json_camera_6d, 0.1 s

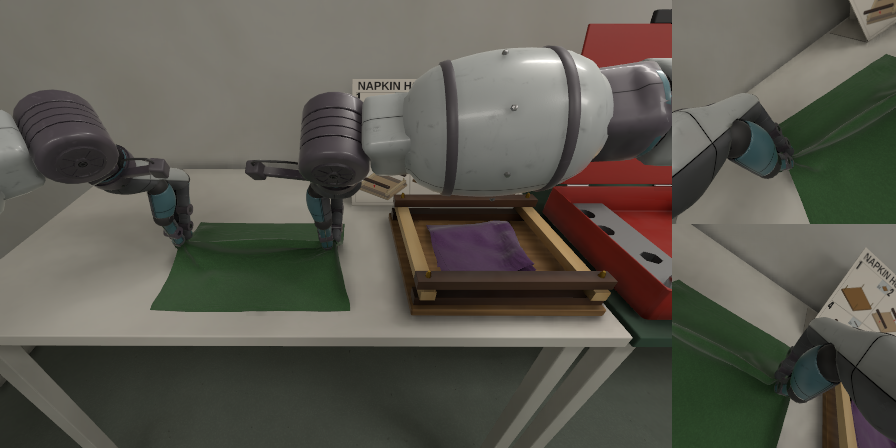R -16 21 593, 0 82 57, 5 -57 82, 0, tips 21 45 154, 29 63 155, 6 62 154. L -292 15 603, 0 82 57, -4 57 -82, 0, tips 22 -46 154, 30 -62 155, 6 -60 154. Base. Head 0 35. Camera 430, 0 -81 -58
{"right": {"position": [-0.016, 0.021, 0.593], "rotation": [-0.999, -0.024, 0.043, 0.049, -0.571, 0.820], "gripper": 0.000, "thumb": [0.021, 0.045, 0.154], "index": [0.029, 0.063, 0.155], "middle": [0.006, 0.062, 0.154]}, "left": {"position": [-0.292, 0.015, 0.603], "rotation": [0.999, 0.024, -0.036, -0.043, 0.568, -0.822], "gripper": 0.000, "thumb": [0.022, -0.046, 0.154], "index": [0.030, -0.062, 0.155], "middle": [0.006, -0.060, 0.154]}, "base": [0.000, 0.000, 0.000], "head": [-0.001, 0.619]}

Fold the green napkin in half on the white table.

{"right": {"position": [-0.016, 0.007, 0.556], "rotation": [-0.999, -0.024, 0.032, 0.040, -0.535, 0.844], "gripper": 0.000, "thumb": [0.023, 0.065, 0.147], "index": [0.029, 0.050, 0.150], "middle": [0.006, 0.058, 0.152]}, "left": {"position": [-0.292, 0.003, 0.563], "rotation": [0.999, 0.017, -0.030, -0.035, 0.524, -0.851], "gripper": 0.000, "thumb": [0.023, -0.066, 0.147], "index": [0.029, -0.049, 0.150], "middle": [0.006, -0.056, 0.152]}, "base": [0.000, 0.000, 0.000], "head": [0.001, 0.619]}
